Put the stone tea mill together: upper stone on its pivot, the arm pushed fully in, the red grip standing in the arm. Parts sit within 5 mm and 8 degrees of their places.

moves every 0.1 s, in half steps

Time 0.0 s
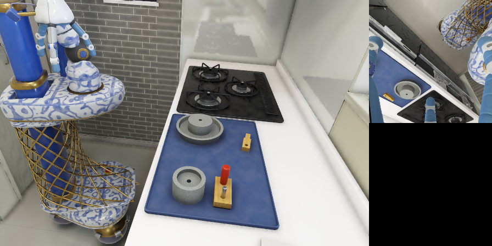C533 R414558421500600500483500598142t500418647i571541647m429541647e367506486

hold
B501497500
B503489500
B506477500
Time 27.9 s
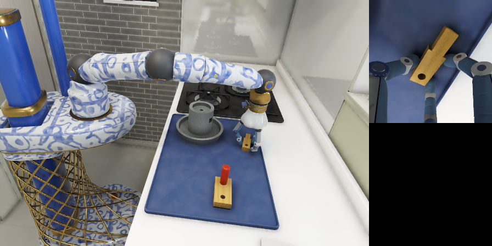C533 R562637434500600500596500471040t500473647i525515646m476514647e483562424

Rt500500499i496498501m501500500
Rt500499499i496497500
R500502500i496497500
Ri495496499
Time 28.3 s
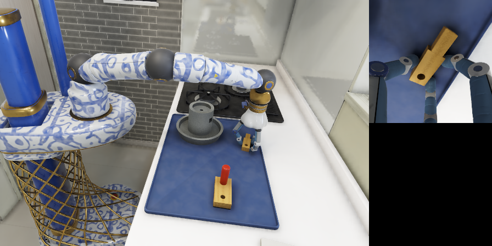C533 R562637434500600500596500471038t500471646i522513647m477514647e483562424

Rt500500501
Ri495497500
Rt500503499i496497498m505497498
Rt500509496i490494495m511493495
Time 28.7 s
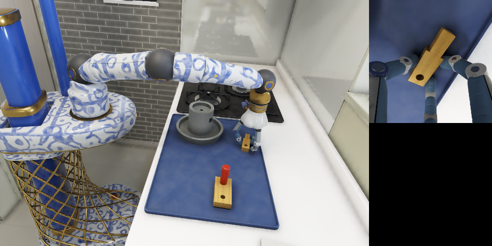C533 R562637434500600500596500471034t500471647i519512647m479513646e483562423

Rt500513494i485491491m516490492
R500498500t500513495i486490492
R500484500t500513496m509493496
R498470501500498500500t500514495i493490496m506493497
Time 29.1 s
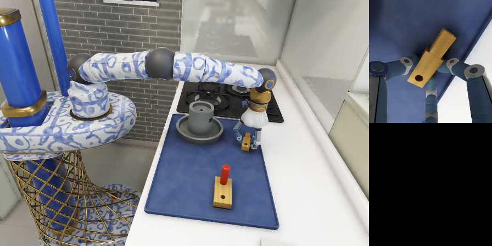C533 R562636434500600500596500471025t500472646i513511644m486511643e483562424

R488466502500486500500
R478468502500472500500i494490496m505492497
R468468502501458502500
R460468504501444504500i494489496e474466480
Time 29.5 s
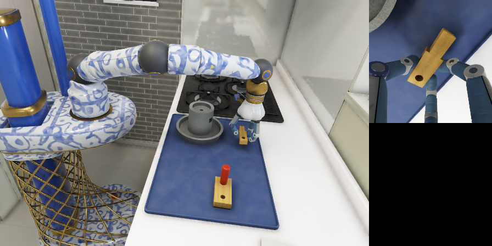C533 R557628435499600500600501496025t500472646i513511644m486510644e479556420

R455470505501438504500
R454472506501436504500t500513495i495488495m505491497
R457476507498434504500
R461480506498434504500
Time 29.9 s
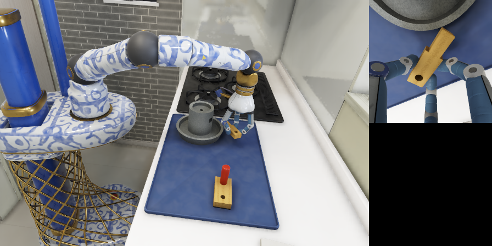C533 R547622436498600498590503544025t500472646i514510644m486510644e472549415

R468484505501438504500
R474488503500444503500m503492497
R481490502500456503500t500515495i496488496
R486492501500472503500
